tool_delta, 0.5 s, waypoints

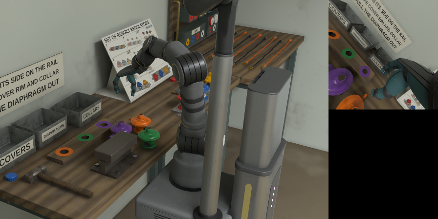R -118 688 1608, 0 100 1, -91 0 42, 47, tips 12 9 104, 20 69 106, 6 69 105. Base. Camera 850, 2 42 91, 100 -4 0

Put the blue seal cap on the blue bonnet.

R697568499500500445501t500500500i500500500m500500500 B500500500
